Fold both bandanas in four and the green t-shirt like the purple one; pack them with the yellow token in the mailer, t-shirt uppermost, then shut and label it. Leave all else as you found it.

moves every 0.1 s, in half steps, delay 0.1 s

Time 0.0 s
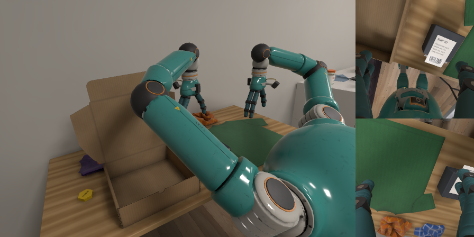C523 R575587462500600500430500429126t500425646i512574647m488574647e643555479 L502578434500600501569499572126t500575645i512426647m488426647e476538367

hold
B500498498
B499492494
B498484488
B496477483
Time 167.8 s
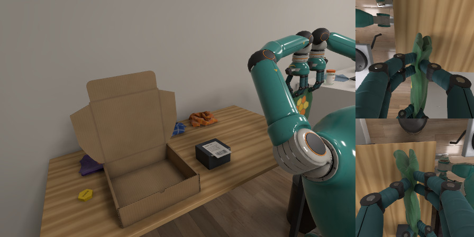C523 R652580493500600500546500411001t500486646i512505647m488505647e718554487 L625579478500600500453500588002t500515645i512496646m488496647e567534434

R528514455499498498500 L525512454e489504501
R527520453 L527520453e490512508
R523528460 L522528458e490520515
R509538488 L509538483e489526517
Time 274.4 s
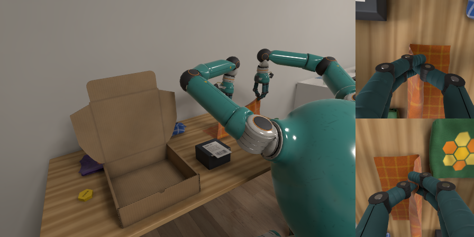C523 R607600536498600504547504412000t500497645i512498646m488504647e677558511 L544600502475596491454497589000t500504641i512508641m488499645e505549456

R487510518497500499500 L487510518499498498500
R484516525496500497500 L486516524496498497500e507498505
R482520529495500498500 L483520528e512492505
R479524532 L483522530499500498500e508500507
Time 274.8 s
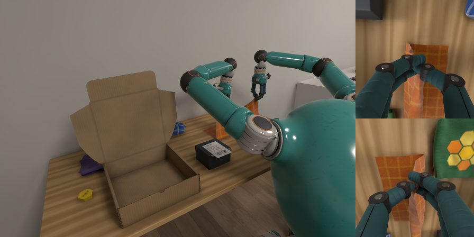C523 R605603540499600501547501412000t500497645i512498646m488504647e673559512 L541602506477597489453499588000t500504641i512508641m488499645e506550457

R479526532 L483526528
R481528531 L483530528
R483530530e474506503 L483530528
R482530529e474510503 L485532527
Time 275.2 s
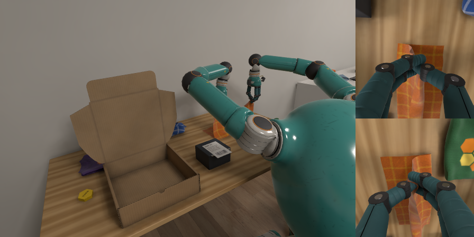C523 R601608547500600499547500412000t500497645i512498646m488504647e666563514 L538608512477597488453500588000t500504641i512508641m488499645e507552459

R483528528e473518506 L485532527
R483532528e469516506 L486532524
R484534529 L486532524
R483534528 L486534524
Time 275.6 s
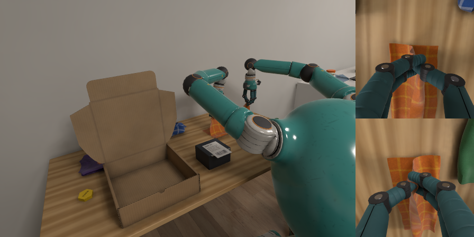C523 R597615553500600499547499412000t500497645i512498646m488504647e660565515 L534614518477597488453500588000t500504641i512508641m488499645e508555462

R482534526 L486534524
R484536525 L486536524
R487534526 L487536521
R486536524 L488536520
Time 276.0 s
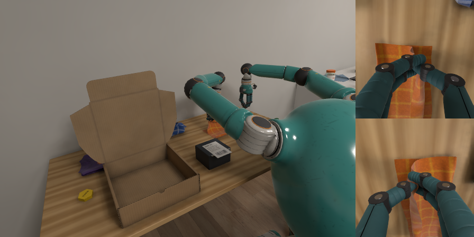C523 R594622559500600499547500412000t500497645i512498646m488504647e654570515 L531622523477597488453500588000t500504641i512508641m488499645e509560465

R488538523 L489536522
R489536522 L488536520
R490534519 L491536517
R490532515 L493530513
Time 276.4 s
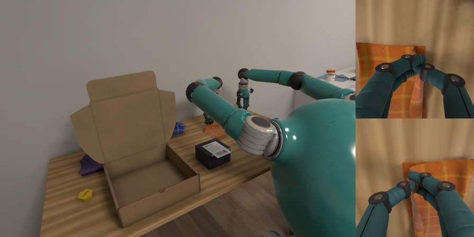C523 R591630564500600499547500412000t500497645i512498646m488504647e647575515 L529630527477597488453500588000t500504641i512508641m488499645e511565467

R492526511 L494524510
R497516506 L497516506
R497510504 L500510504
hold
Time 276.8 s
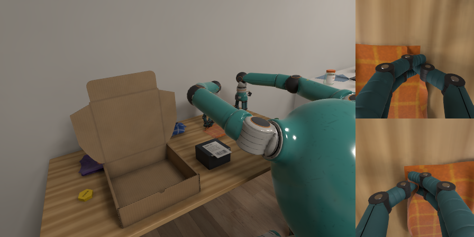C523 R590636566500600499547500412000t500497645i512498646m488504647e643578514 L527635530477597488453500588000t500504641i512508641m488499645e512568469

R500502500 L500502500
hold
hold
hold
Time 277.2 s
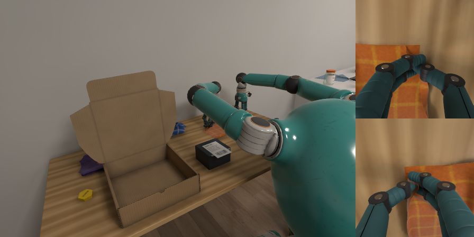C523 R589636566500600500547500412000t500497645i512498646m488504647e643579514 L527636530477597488453499588000t500504641i512508641m488499645e512569469

R500498500 L500498500
R500494500 L500494500
R502488499 L501488497
R503484496 L502484495
R505480493 L503480494
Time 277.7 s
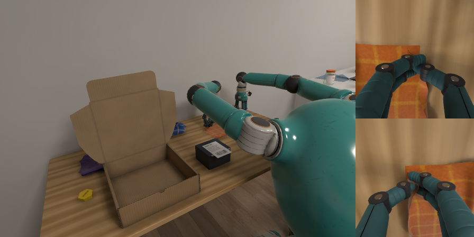C523 R590635566499600500547500412000t500497645i512498646m488504647e643578514 L527634530477597488453499588000t500504641i512508641m488499645e512568469

R507478492 L505478493
R509478491 L506478490497500499500
R508480489499500498500 L507480487
R507482487 L507482487
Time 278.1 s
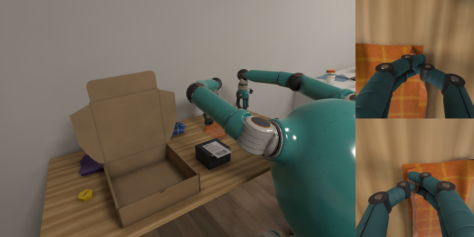C523 R591630564500600500547500412000t500497645i512498646m488504647e646576515 L529630528477597487453500588000t500504641i512508641m488499645e511566468

R507482484e523480501 L507482484
R510484481 L510484481
R513488479 L511486478500502500500
R509494483 L507494484
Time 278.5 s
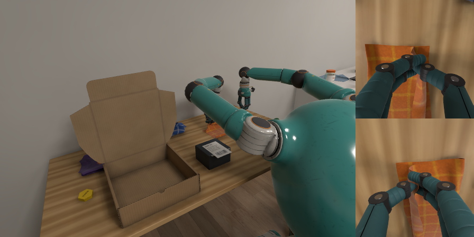C523 R593627561500600500547500412000t500497645i512498646m488504647e651572515 L531626524477597487453500588000t500504641i512508641m488499645e510563466

R504502491 L503502494
R500514500 L501516502
R498524505 L498526505e503508505
R495526507 L495528507e504510507
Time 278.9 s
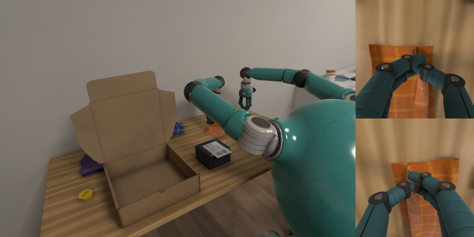C523 R594628559500600499547499412000t500497645i512498646m488504647e654572516 L531628523477597488453500589000t500504641i512508641m488499645e509563465

R495526507 L496524509e504512507
R494526510 L494524510e504514507
R493520513 L493520513e505508504
R494516510 L492518511
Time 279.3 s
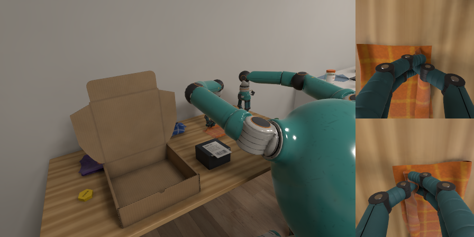C523 R593633561500600499547499412000t500497645i512498646m488504647e652575516 L530633525477597487453501588000t500504641i512508641m488499645e509565467

R496512509 L496512509
R498510508 L497508506
R498506505 L498504505
L499502503
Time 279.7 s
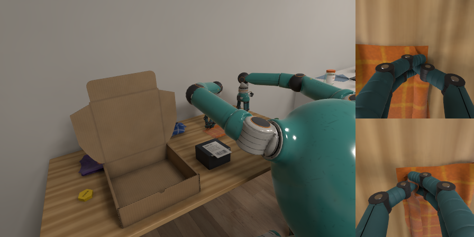C523 R592636563500600499547499412000t500497645i512498646m488504647e649577516 L529635527477597487453501588000t500504641i512508641m488499645e510567468

R497500499502500499500
R499500498
R500500500
hold
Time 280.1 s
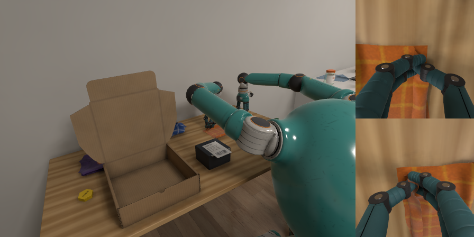C523 R591636563501600500547500412000t500497645i512498646m488504647e648577515 L529635527477597488453500589000t500504641i512508641m488499645e511567468

hold
hold
R499496498 L500496500
R499492498 L499492498
R501482497 L501482497
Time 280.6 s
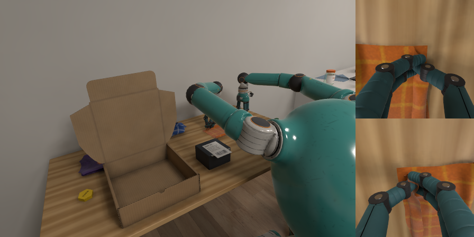C523 R591635563501600500547500412000t500497645i512498646m488504647e649577515 L529635527477597488453500589000t500504641i512508641m488499645e511567468

R503474496 L503474496
R503466494 L503466494
R504460491498500501500 L504462491
R507456487 L507458487500498500500
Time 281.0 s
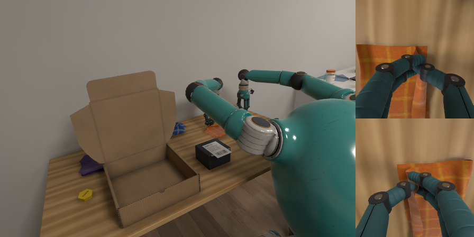C523 R592630562501600500547500412000t500497645i512498646m488504647e649574515 L529629526477597488453500588000t500504641i512508641m488499645e510565467

R508458486 L508460486
R508460486 L507460484
R509460483 L508462482
R512460480e523476496 L513462479
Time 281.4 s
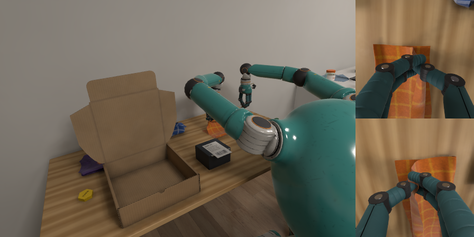C523 R594620559500600500547500412000t500497645i512498646m488504647e653570515 L531620523477597488453500588000t500504641i512508641m488499645e509560465

R514460476e527470494 L516462475
R515464473e531478494 L515464473
R517468472e529480495 L516468471
R517466472e529480495 L518466471
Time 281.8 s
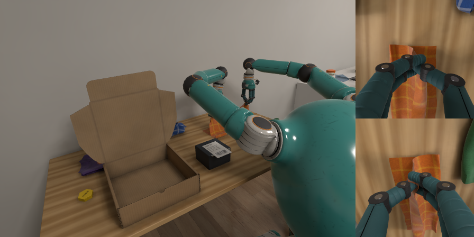C523 R596612554500600500547500412000t500497645i512498646m488504647e658565514 L534612517477597488453500588000t500504641i512508641m488499645e508556462

R517470470 L517470470
R517468470 L517470470
R519468469 L518472467
R520472466 L519474464
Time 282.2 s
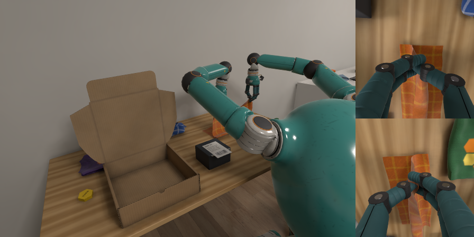C523 R600605547500600500547500412000t500497645i512498646m488504647e664561513 L538606511477597488453500588000t500504641i512508641m488499645e507551459

R520474466 L519478464
R519482464 L520488466
R518490467 L518498467
R516498471 L514506472
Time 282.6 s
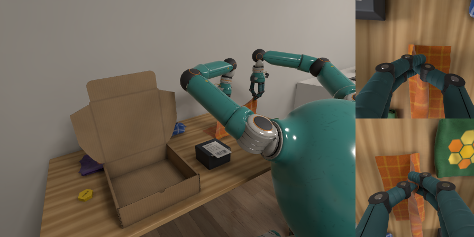C523 R604601540500600500547500412000t500497645i512498646m488504647e671559512 L543602503477597488453500588000t500504641i512508641m488499645e506548456

R513502474 L512510477
R509504483e518494495 L509510483
R506504490 L506506490
hold
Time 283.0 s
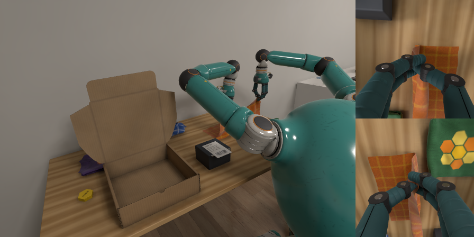C523 R607601535500600500547500412000t500497645i512498646m488504647e675558511 L545604498477597488453500588000t500504641i512508641m488499645e504548455

L500502500
hold
hold
hold
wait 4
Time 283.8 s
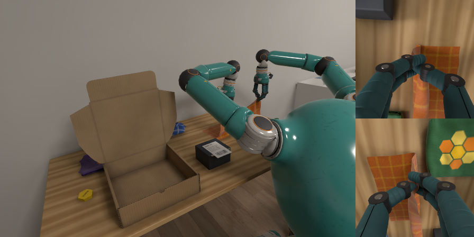C523 R607601535500600499547500412000t500497645i512498646m488504647e676558511 L545604498478597487453500588000t500504641i512508641m488499645e504548455

R502498499 L503498494
R503498496 L507496487
R505498493 L513496482501502502500
R504500491 L515498478e502486492
R504500491 L515500478
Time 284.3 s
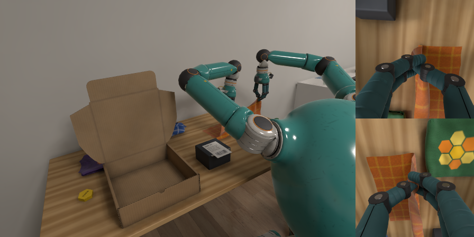C523 R607601534500600500547500412000t500497645i512498646m488504647e677557511 L546604496477597488453500588000t500504641i512508641m488499645e504548454

R505500493 L512502477
R503502494 L512510480
R502506495 L511516483
R503508496 L508518486
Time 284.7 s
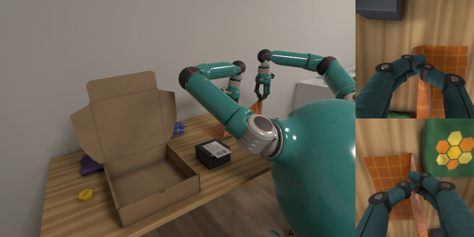C523 R608601532500600500547500412000t500497645i512498646m488504647e678558511 L549604491477597488453500588000t500504641i512508641m488499645e504546453

L506516490
R502502499
hold
L500502500
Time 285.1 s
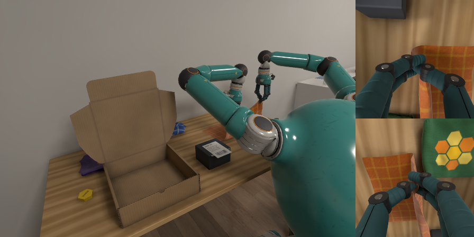C523 R609602532500600499547500412000t500497645i512498646m488504647e679558511 L551608489477597488453500589000t500504641i512508641m488499645e504547453

hold
L500500500
hold
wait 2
R497500502502500499500 L499500503
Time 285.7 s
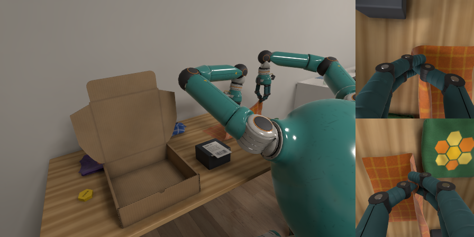C523 R609602532500600499547500412000t500497645i512498646m488504647e679558511 L551608489477597488453500588000t500504641i512508641m488499645e504547453

R495500507 L497500506
R492502514 L491500512
R490504519 L489502517
R486506524 L486502524
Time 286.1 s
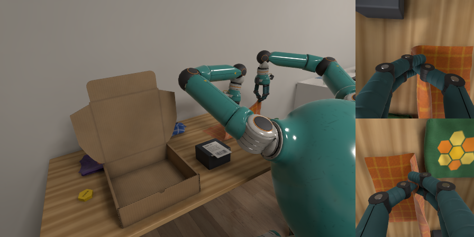C523 R607602534500600500547500412000t500497645i512498646m488504647e677558511 L550608491477597488453500588000t500504641i512508641m488499645e504547453

R484508529 L484502529
R483512530501502502500 L481504531
R482518533 L481506531502500499500
R482524533 L483512530
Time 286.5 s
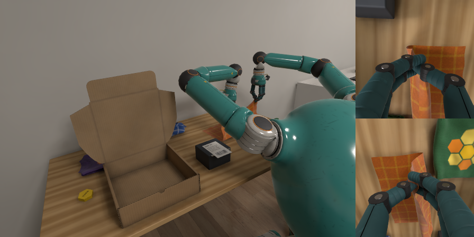C523 R604604540500600500546500411000t500497645i512498646m488504647e673560512 L546608497477597488453500588000t500504641i512508641m488499645e504549455

R483528530 L483518530
R484530529e475506505 L483524530
R483530528e475510505 L484526529
R483528528e475512505 L485526527
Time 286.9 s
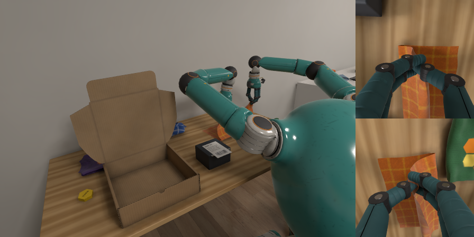C523 R601611547500600500546500411000t500497645i512498646m488504647e667562514 L542612504477597488453500588000t500504641i512508641m488499645e504552457

R485530527 L485526527
R485530527 L485528527
R485532527 L484528525
R485532527 L486528524
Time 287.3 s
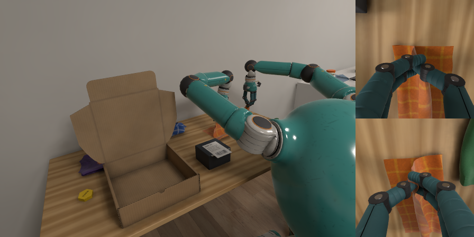C523 R597617553500600500546500411000t500497645i512498646m488504647e662566515 L539618509477597488453500588000t500504641i512508641m488499645e505555459

R486534524 L486528524
R486534524 L486530524
R487534526 L486532524
R488534523 L488532523
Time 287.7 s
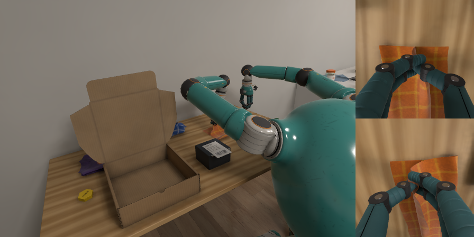C523 R594624558500600500546500411000t500497645i512498646m488504647e656570515 L536625514477597488453500588000t500504641i512508641m488499645e505559462

R488532523 L489532522
R489532522 L490530519
R488532520 L492528518
R491526517 L493524516
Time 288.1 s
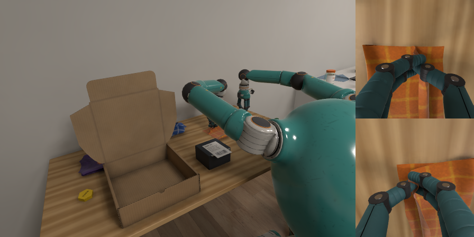C523 R592631563500600500546500411000t500497645i512498646m488504647e650575515 L533631519477597488453500588000t500504641i512508641m488499645e506563464

R495520512 L495518512e506506506
R497514506 L497514506e505502504
R497510504 L497508504
L498504501
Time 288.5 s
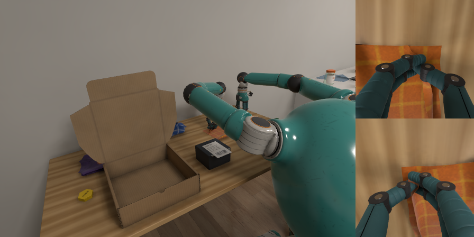C523 R591635565500600500546500411000t500497645i512498646m488504647e647578515 L532635521477597488453499588000t500504641i512508641m488499645e508565465

hold
hold
R500500500500498500500t500522486i500486491m500482489 L500500500497500499500t500486492i500504497m500515492
R498500501t500500496i500507499m500502497 Lt500505500i500485504m500495499
R497500504t500479501i500532502m500520500 L499500503t500526504i500466506m500475502
